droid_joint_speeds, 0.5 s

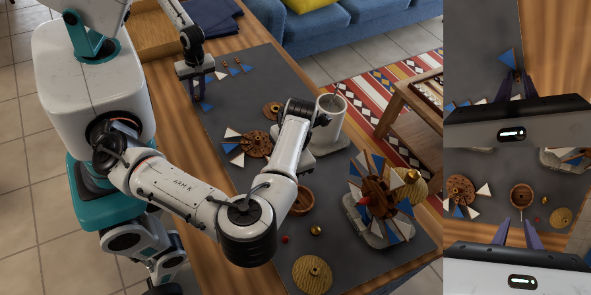R joints 122 61 -123 114 -78 81 47, 410 -301 980, 0 0 -100, 0 -100 0, 38. L joints 102 49 -125 125 82 -65 -14, 350 208 850, 0 0 -100, -100 0 0, 26. Torso joints 380. Base. Camera 78 -693 1770, 23 56 -79, 92 -38 -1

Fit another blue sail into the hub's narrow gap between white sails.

[0.00, 0.00, 0.00, 0.00, 0.00, 0.00, 0.00, 0.70, -0.02, -0.01, -0.01, -0.01, -0.01, 0.01, 0.01, 1.00, 0.000, 0.000, 0.000, 0.000]
